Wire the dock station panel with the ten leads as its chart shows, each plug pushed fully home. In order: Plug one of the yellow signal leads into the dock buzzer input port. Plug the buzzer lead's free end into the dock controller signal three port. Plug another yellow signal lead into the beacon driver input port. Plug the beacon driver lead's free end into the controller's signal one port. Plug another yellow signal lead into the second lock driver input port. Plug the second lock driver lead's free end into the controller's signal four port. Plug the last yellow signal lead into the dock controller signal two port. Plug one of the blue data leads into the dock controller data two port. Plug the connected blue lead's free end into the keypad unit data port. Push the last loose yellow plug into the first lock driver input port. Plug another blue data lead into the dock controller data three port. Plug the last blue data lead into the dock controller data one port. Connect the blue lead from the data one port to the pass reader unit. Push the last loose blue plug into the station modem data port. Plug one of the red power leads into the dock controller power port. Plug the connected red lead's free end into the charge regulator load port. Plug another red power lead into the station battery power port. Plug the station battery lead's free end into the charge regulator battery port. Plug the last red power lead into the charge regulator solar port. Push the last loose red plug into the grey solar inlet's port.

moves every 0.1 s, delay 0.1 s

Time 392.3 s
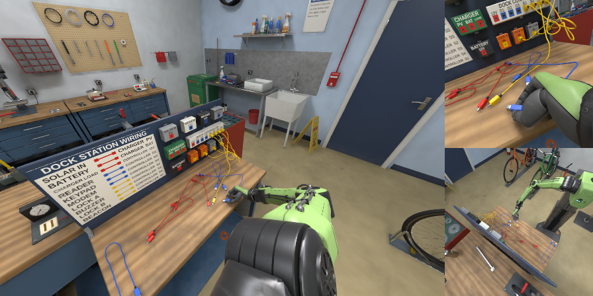C535 R508683379427565477474504596001t516535623i516558623m507543569r490540561e570602319 E440536

hold
Rt502521492i498479491m500500497r500501498
Ri495481491r500501498
Rt504522491m500501498
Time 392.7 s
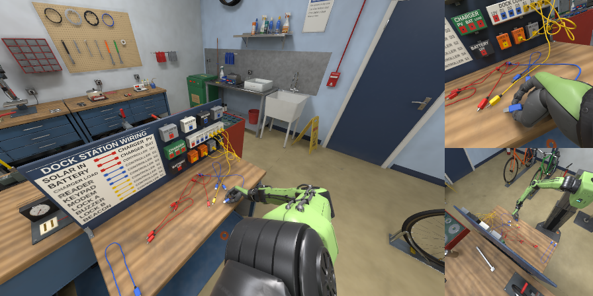C535 R508683379427565477474504596000t514536622i526555624m507543566r490541558e570602319 E440536

Rt504524491i495479490r500501498
Ri502476489m500501499r500501499
hold
Rt504524490
